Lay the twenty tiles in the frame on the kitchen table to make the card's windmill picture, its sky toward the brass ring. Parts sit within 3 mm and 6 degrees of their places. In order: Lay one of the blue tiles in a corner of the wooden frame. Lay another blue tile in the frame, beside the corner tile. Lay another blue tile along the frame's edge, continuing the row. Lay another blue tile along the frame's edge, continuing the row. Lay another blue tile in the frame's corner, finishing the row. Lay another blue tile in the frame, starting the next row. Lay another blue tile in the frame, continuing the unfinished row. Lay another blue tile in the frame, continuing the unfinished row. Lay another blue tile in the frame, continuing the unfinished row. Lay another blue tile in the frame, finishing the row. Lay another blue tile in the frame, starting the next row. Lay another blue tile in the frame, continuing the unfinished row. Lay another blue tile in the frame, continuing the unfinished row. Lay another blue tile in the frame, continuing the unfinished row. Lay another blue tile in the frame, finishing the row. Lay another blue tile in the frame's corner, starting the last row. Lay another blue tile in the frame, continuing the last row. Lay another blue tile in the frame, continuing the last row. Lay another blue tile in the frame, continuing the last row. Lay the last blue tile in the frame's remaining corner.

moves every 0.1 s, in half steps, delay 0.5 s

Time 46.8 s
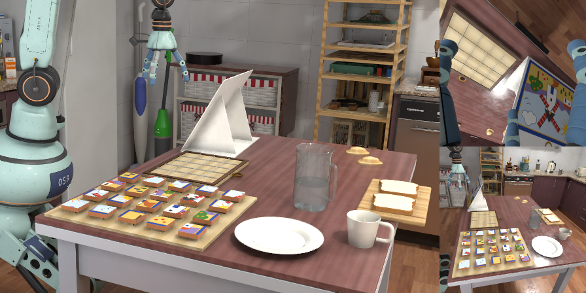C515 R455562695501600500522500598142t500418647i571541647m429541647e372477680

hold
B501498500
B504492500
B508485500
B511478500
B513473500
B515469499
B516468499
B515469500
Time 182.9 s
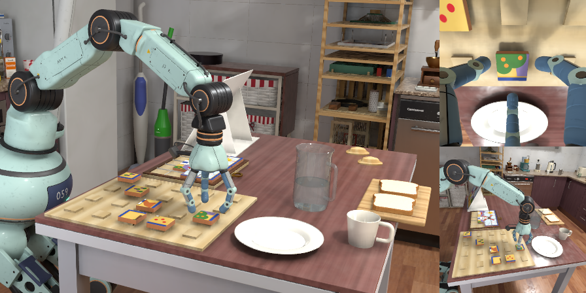C515 R498616559499600501579500562065t500459647i535520646m465520647e434522609

R499518502
R500522500
R500522500t500501500m501500500
R500518500t500504499i496497500m505497499
R500510500t500505500i497498501m504498500
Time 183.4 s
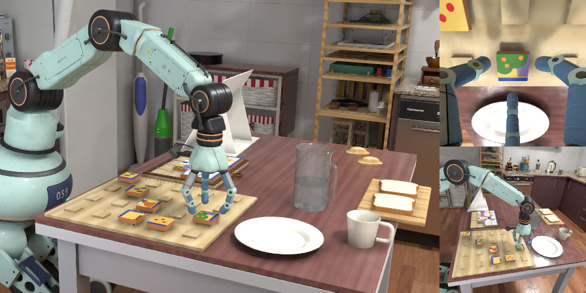C515 R498617559500600500579500561065t500459647i535520646m465520647e434522609

R500504500t500510500i490494500m509495500
Rt500503499i496498499m504498499
Rt500505498i493496498m507496498
hold
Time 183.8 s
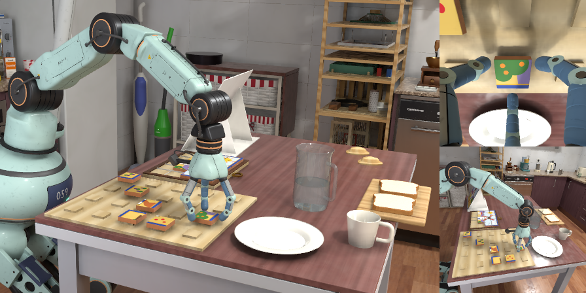C515 R498621559500600500579500561065t500460647i535520646m465520647e435523608

Rt500507499i493494498m506497499
R500498500
R500488500
R499476502
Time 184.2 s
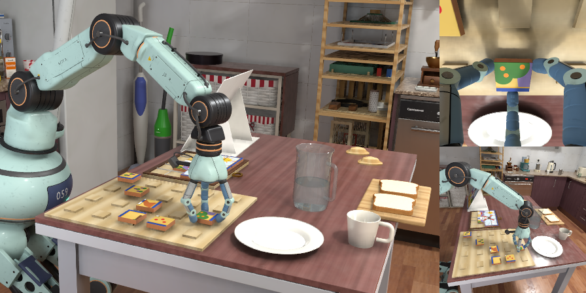C515 R498622559500600500579500561053t500465646i531519647m472516646e435524608

R496464516500506500500
R490456535500514500500
R481456566500524500500
R473464591500536500500
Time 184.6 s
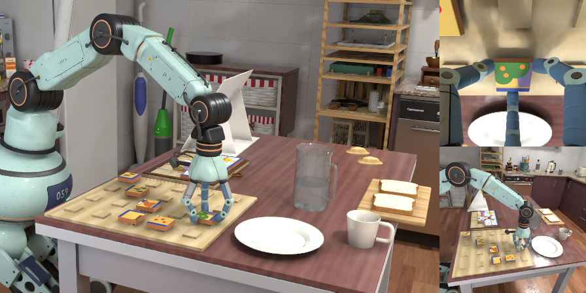C515 R498622559500600500579500561052t500466646i531518646m473516646e435524608

R467472603500548500500
R464480611502556501500i493493498
R464488611503558499500
R465492613503562497500
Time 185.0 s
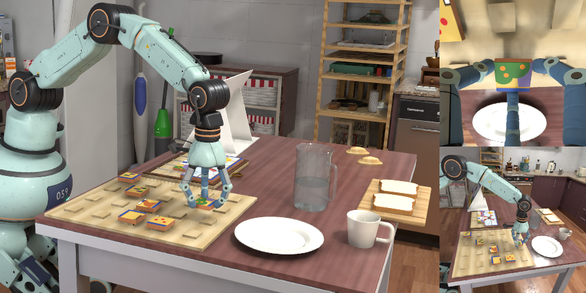C515 R496614565500600500583500555052t500466647i531518646m473516646e433518611

R465496613502562494500
R464498611503560493500
R464502611506560492500
R464506611507560490500
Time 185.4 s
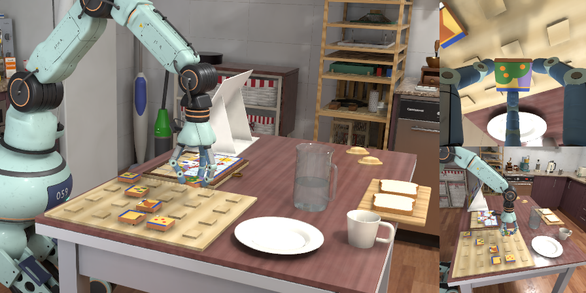C515 R489608588501600500598499521052t500466647i531518646m473516646e426502624

R467512610508560490500
R466516605509560489500
R471522590508552490500
R477526571509542493500
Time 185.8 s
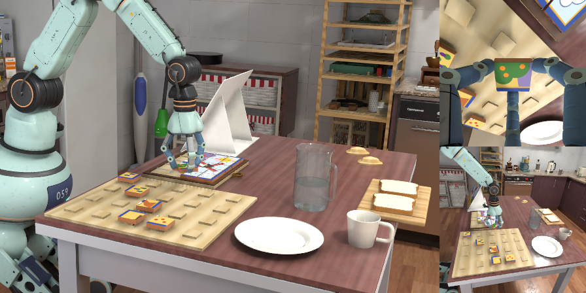C515 R481608613507600499596493474051t500466647i531518646m473516646e416491637

R488526545507528494500t500507498i493493498m503497499
R493522523504516495500
R496512509503508497500
hold
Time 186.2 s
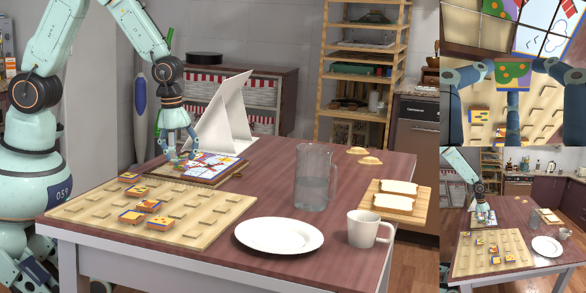C515 R474611636515599500575488435052t500466647i531518646m473516646e407485645

hold
R500508500502500501500
R500514500
R502516501502498501500
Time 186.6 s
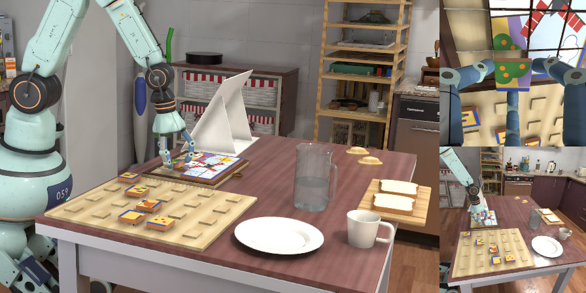C515 R471616645519598500561489421052t500466647i531518646m473515646e407485648

R499516502
R500514500
R500510500
hold
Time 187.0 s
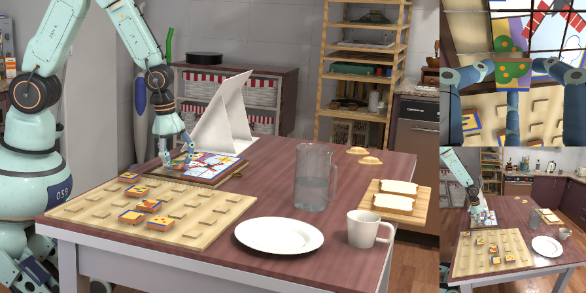C515 R471617645519598501560490421052t500466647i531518646m473515646e408485647

R498504499t500505498i495494498m502499499
R499502497500502500500t500502500i498498500m501500500
R499500497500504500500t500499500i501501500m499500500
R501498498500504500500t500497500i503502500m497501500
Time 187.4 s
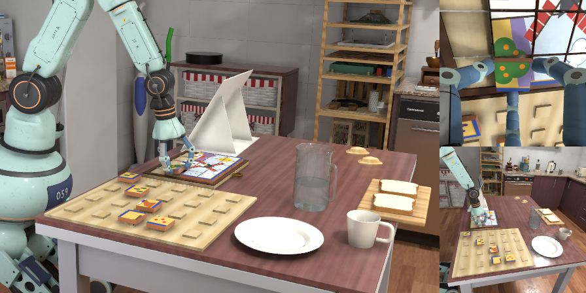C515 R471620645519598502561490421052t500466647i531518646m473515646e411487647

R501500498t500495500i504502500m495502500
R501500498500502500500t500494500i505503500m493504500
Rt500497500i502501500
hold
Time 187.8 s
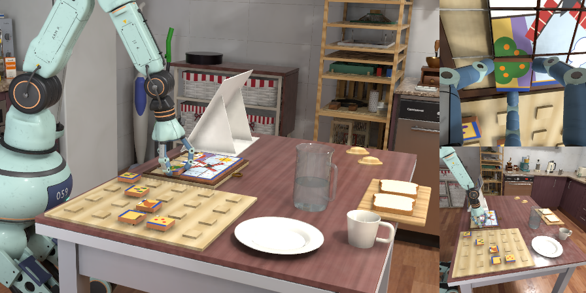C515 R471621645519598502560490421053t500465647i532518647m473516646e412487647

hold
R500488500
R498476499
R486468492501506503500
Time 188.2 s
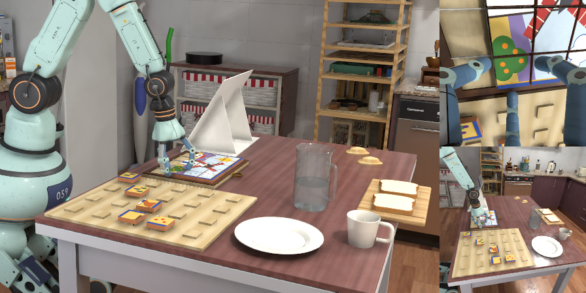C515 R471621644519598502558490419064t500459647i536521647m467519646e411487647

R470466483501512509500
R445470470500522515500
R424480459501530518500
R415492453503534519500
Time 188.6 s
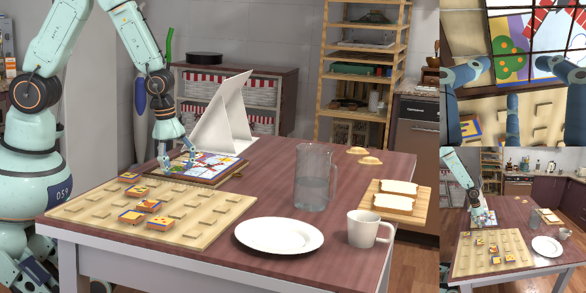C515 R471619644519598502558490419066t500459647i536521647m465520646e411487647

R415502453501534518500
R428512459498534514500
R445516470499532508500
R463518480500526504500
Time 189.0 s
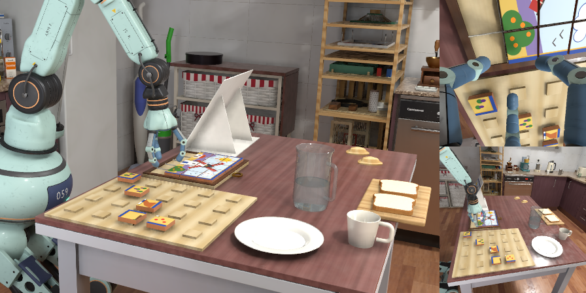C515 R462612639511599501548495413066t500459647i536521647m465520646e402483647

R481518490499518502500
R493512497
hold
hold
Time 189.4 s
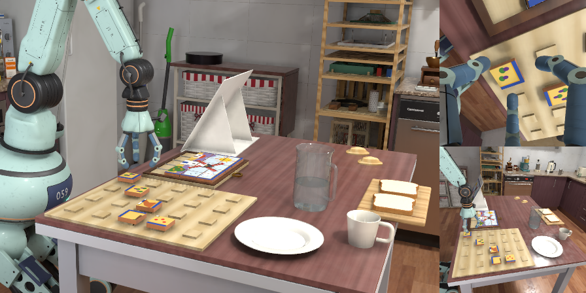C515 R445613630501600500525500403066t500459647i536521647m465520646e396481646

R498510499500496500500
R498520499500494500500
R498524499
R499522502
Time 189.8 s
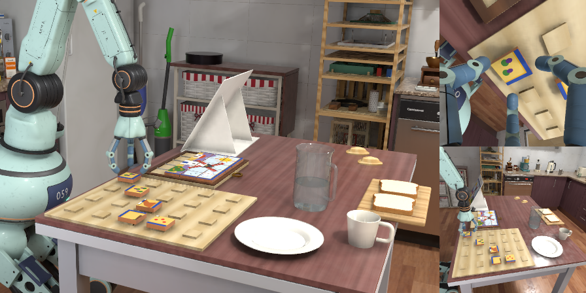C515 R441616628500600500514500401066t500459647i536521647m465520646e397481645

R499516502t500504499i495497499m505498499
R500510500t500505500i496498500m504498500
Rt500506500i496498500
Rt500504500i495497500m504498500
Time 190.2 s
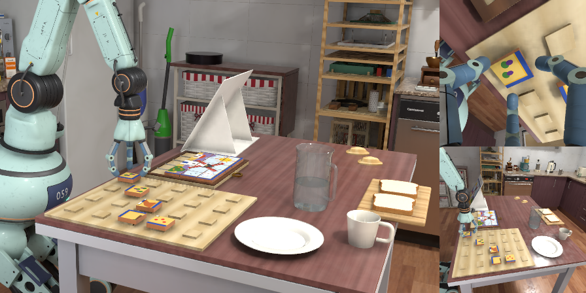C515 R441619628500600500517500401066t500459647i536521647m465520646e399482644

Rt500506498i492496498m508496498
Rm507495498
Rt500506498i494497498m508494498
R500498500t500506499i495497499
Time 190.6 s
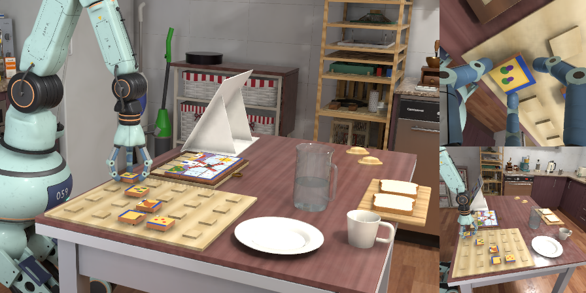C515 R441623628500600500517500401059t500463646i533519646m468519646e402483643

R500488500
R500478500500498500500m507493498
R502470505500492500500
R507466514500486500500
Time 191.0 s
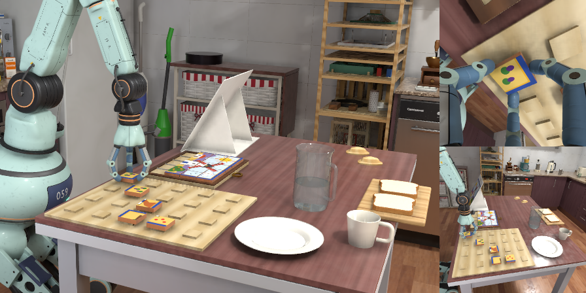C515 R441623628500600500517500401052t500465646i528516645m470519646e403483643

R516466529500474500500
R525468543500458500500
R533472555500444500500
R536478563502430501500
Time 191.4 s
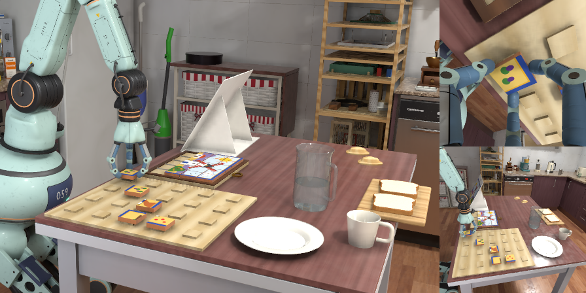C515 R441619628500600500518500402052t500465646i528516646m470518646e400482644

R538482568502420501500
R540486571502412501500
R538490568503410499500
R538494568503410497500i496498499m506493498
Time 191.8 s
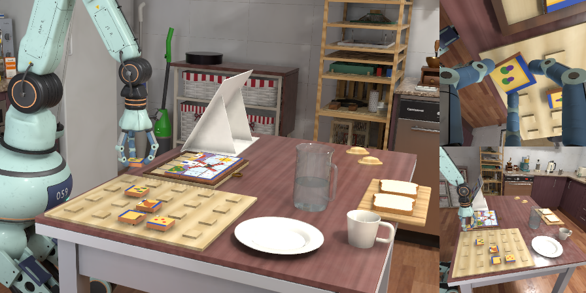C515 R445612635500600499542499409052t500465646i527516646m470518646e394480647

R538496568504412495500
R540498571505412493500
R540500571505410493500
R538502570504410491500
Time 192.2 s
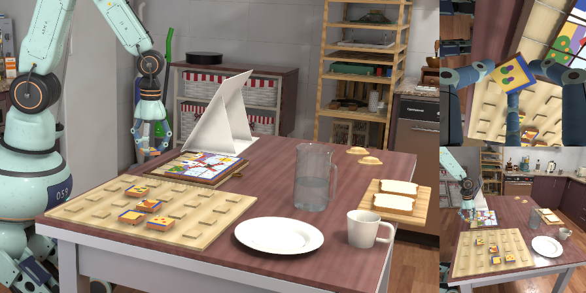C515 R454608651500600499588500452052t500465646i527516646m470518646e395480649

R538504568502410490500
R538508568502412490500
R538510568501410487500
R536512565501412487500
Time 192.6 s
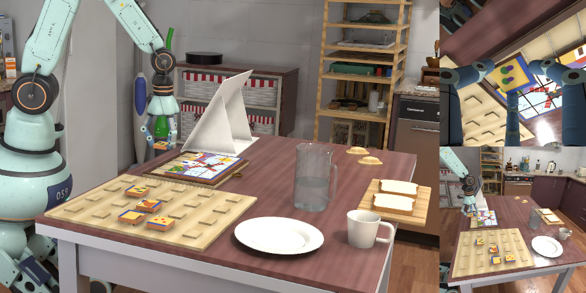C515 R462607666503600502598497518052t500465646i527516646m470517646e400482652

R532514557499418487500
R529518549499424487500
R520520539498438488500
R514520528500452489500
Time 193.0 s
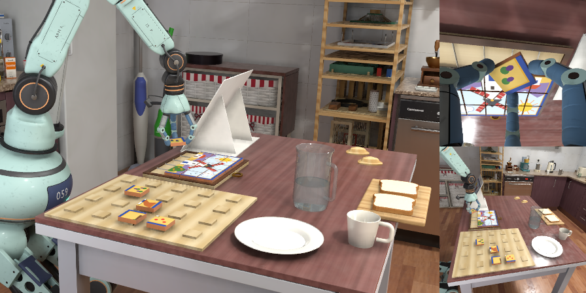C515 R471609682507600506564491577052t500465646i527516646m470517646e407485656

R507518514499468493500
R504512506500482496500
R501506503
R500502500501498498500
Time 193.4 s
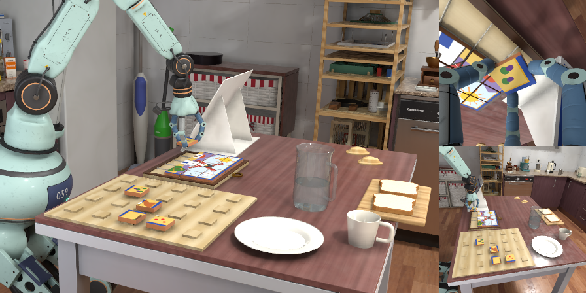C515 R478612694511599511508488599052t500465646i527516646m470517646e414489661

Ri497498499m507493498
hold
R500502500
R500510500
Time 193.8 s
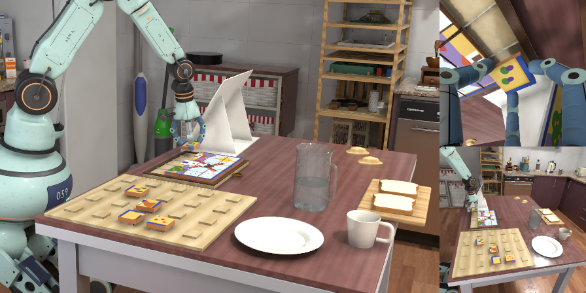C515 R479615698514598513486489598052t500465646i527516646m470517646e417491663

R500516500499500497500
R500518500
R498516499
R500514500
R500510500
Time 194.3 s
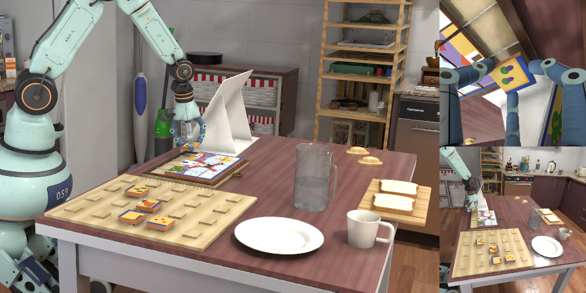C515 R479616698514598513485489598052t500465646i527516646m470517646e417491663

Ri498498500m507492498
R498502499t500505499m505494498
Rt500502500i499499500m502498500
R499500502500498500500t500499500i501501500m499501500
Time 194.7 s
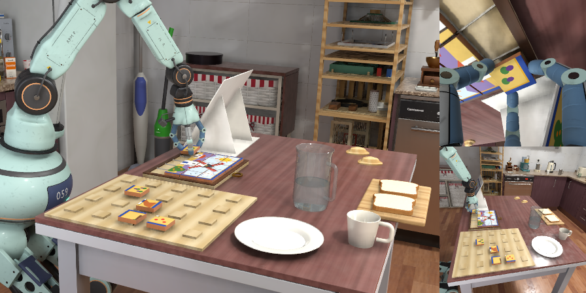C515 R479620698515598512485490598052t500465646i527516646m470517646e419492664

R499500502500496500500t500497500i503502500m497502500
R499500502500496500500t500495500i504503500m496502500
hold
Rt500498500
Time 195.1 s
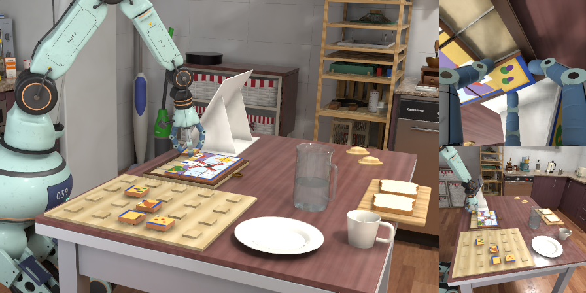C515 R479621698515598512485490598052t500465646i528516646m470517646e420493664

Ri502501500
hold
R500498500
R500488500
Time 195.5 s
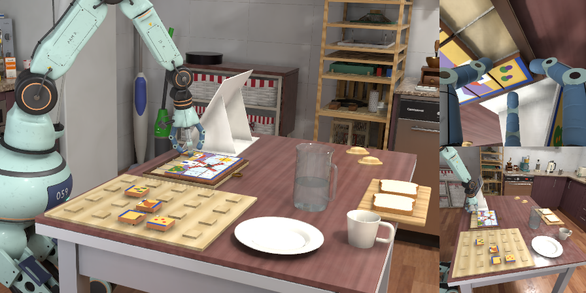C515 R479621698515598513483490598058t500461647i530517646m467519646e420493664

R499478497i503501500
R493466480499502502500
R486456455498504504500m499501500
R476460423498508506500i501501500
R470468396497512507500
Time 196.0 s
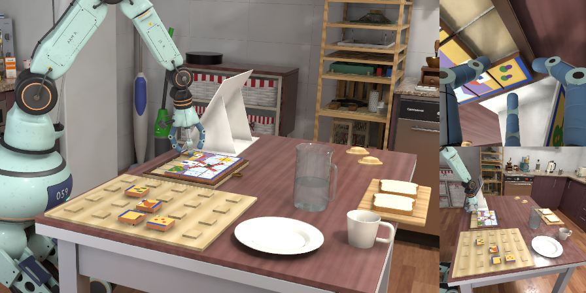C515 R479621698515598513483490598063t500459647i532519646m465520647e420493664

R467476382493518510500
R464484379493520512500
R465490377493522512500
R465496377493522510500
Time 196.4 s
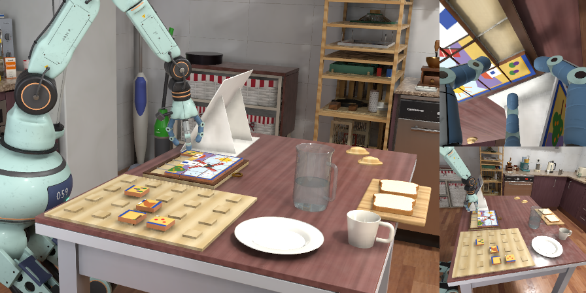C515 R477613691514598512485490598065t500459647i535520646m465520647e414489661

R465500377492520510500
R463502376492522510500
R465504377492522508500
R465508377493522506500
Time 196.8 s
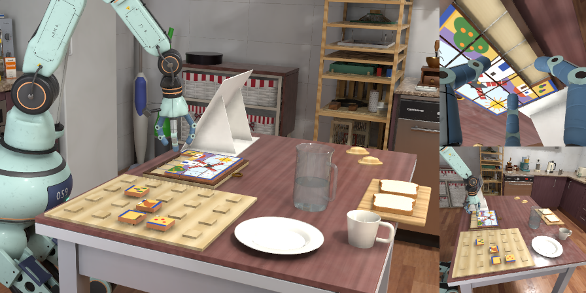C515 R469608665508599507499493600065t500459647i535520646m464521647e405484652

R465514377496522505500
R465518381497520503500
R470522396497518501500
R475526416497514501500
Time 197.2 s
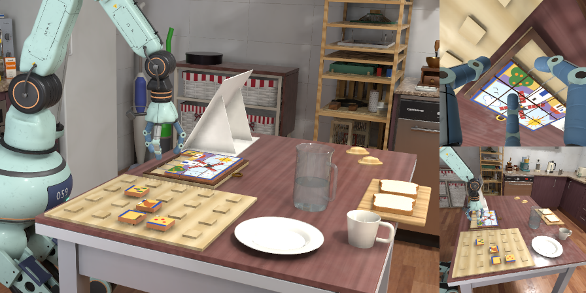C515 R461608638502600503516497599065t500459647i535520646m464521647e401482647

R485528444497510501500
R492526468497506501500
R497516488
R499504497498502499500
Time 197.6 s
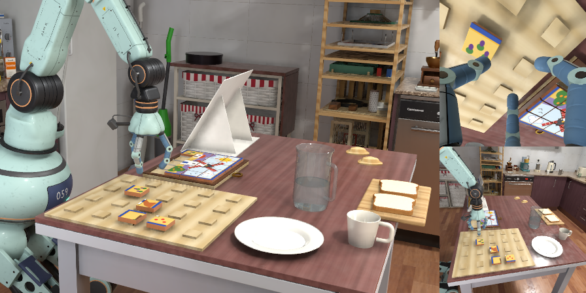C515 R454611611500600501531499595065t500459647i535520646m464521647e403484641

hold
hold
R498510499500494500500
R496518498500490500500
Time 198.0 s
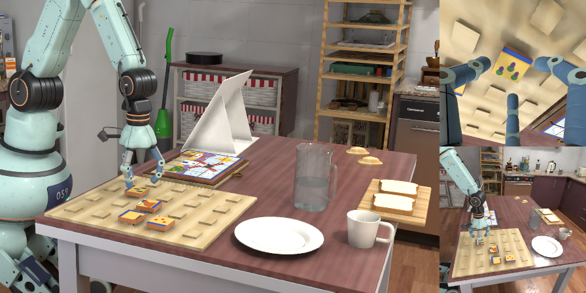C515 R451616601500600501537499593065t500459647i535520646m464521647e407487634

R498522499
R500522500
R500516500t500504499i496497499m505497499
R500510500t500505500i497498500m504498500
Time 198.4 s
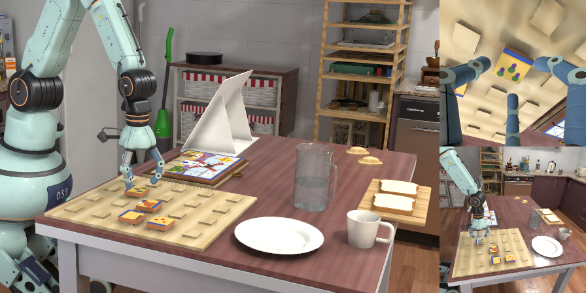C515 R451617601500600500537500593065t500459647i535520646m464521647e407487634

Rt500505500i496498500m504498500
R500502500t500503500i496498500m504497500
Rt500505499i493496499m507496498
Rm507496498
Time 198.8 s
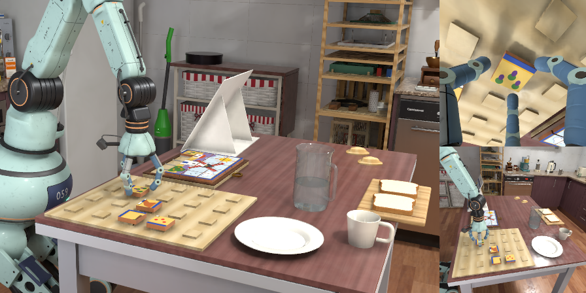C515 R450621600500600500534500594065t500459647i535520646m465521647e409489632

Rt500505499i492496498m508496498
hold
hold
hold
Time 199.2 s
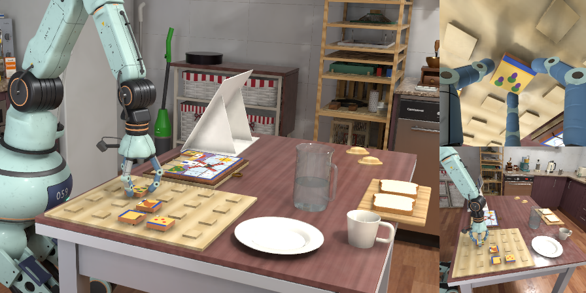C515 R450622600500600500534500594055t500465646i531518646m469518646e410489632

hold
R500498500
R500488500
R501476503
R505464515
R509456534
R519458564m508498498
R525464589
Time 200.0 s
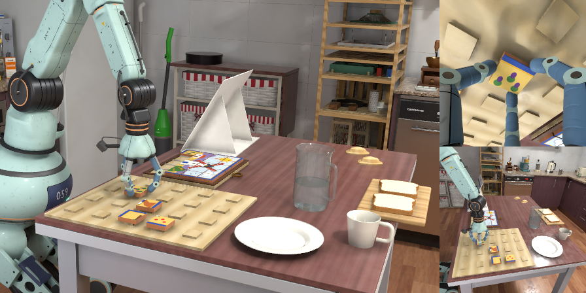C515 R450622600500600500534500594051t500468646i530516646m469516646e410489632

R528474603500502500500
R530482608
R532488609503502499500
R533492612503502497500i492498498
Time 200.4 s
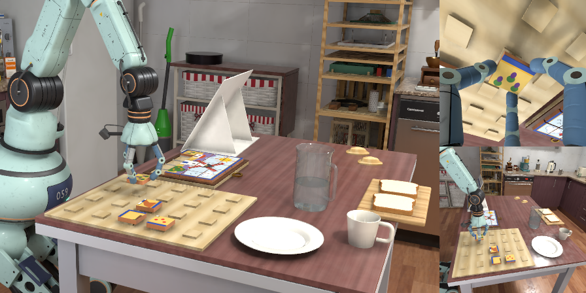C515 R452614606500600500534500594051t500468646i530516646m469516646e405486636

R532496614503502493500
R532500614504502491500
R531504613507502490500
R532508614507500490500
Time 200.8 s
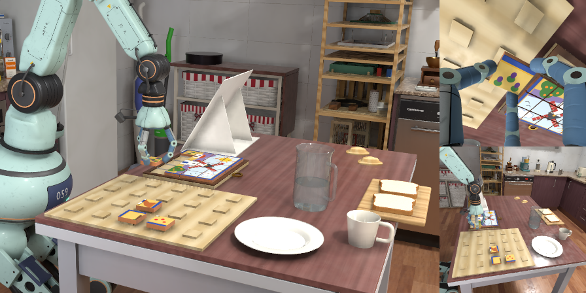C515 R458608629500600499535501594051t500468646i530516646m470516646e401482645

R531514611505500489500
R528518608505502489500
R525522591507502490500
R520526571506500492500
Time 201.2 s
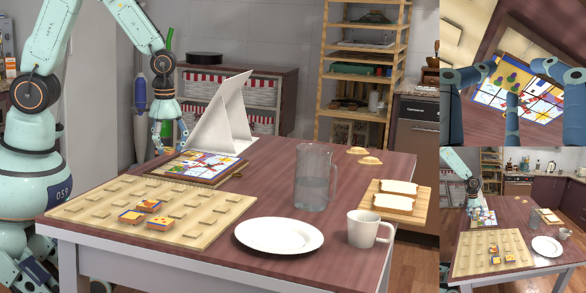C515 R465607653505600500536498593051t500468646i530516646m470516646e401482649

R512526544503500493500
R507524525
R502514510
R502504501503500499500
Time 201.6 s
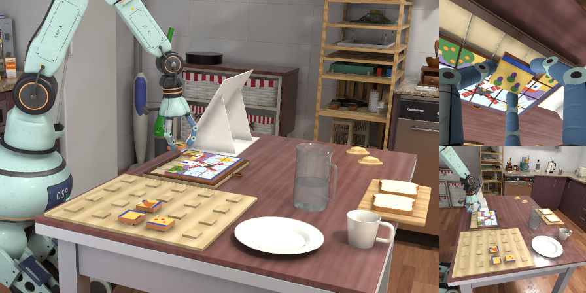C515 R472610677513599503537493593051t500468646i530516646m470516646e407484655

hold
Ri491498498
R499502502
R499508502
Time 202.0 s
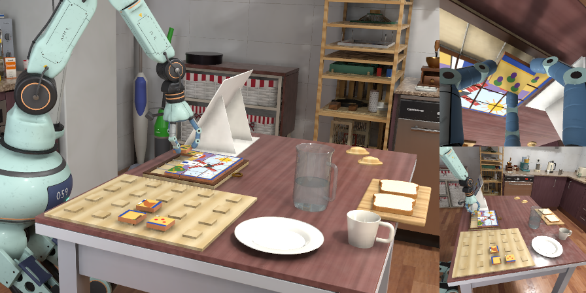C515 R474616686517598504537490593051t500468646i530516646m470516646e412487660

R500514500
R500516500
R500516500
R498512499
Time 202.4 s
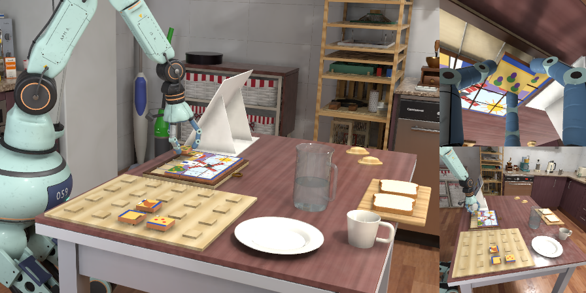C515 R474616686517598505537489592051t500468646i530517646m470516646e413488659

R498508499
R498506499
R498504499t500502500i494498499m506498499
R500502500500502500500t500501500i498499500m502499500
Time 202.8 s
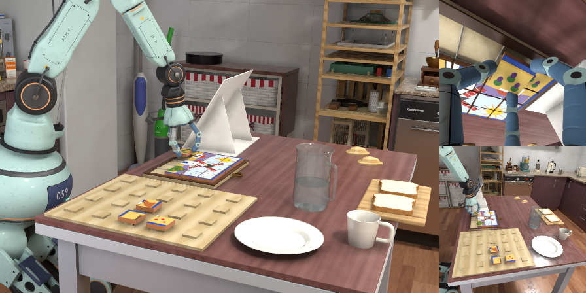C515 R474619686517598505537489592051t500468646i530517646m470516646e414489660

R501500498500504500500t500499500i501500500m499500500
R501500498500504500500t500496500i503501500m498501500
Rt500494500i504503500m496503500
R500500500500502500500t500493500i505503500m496504500
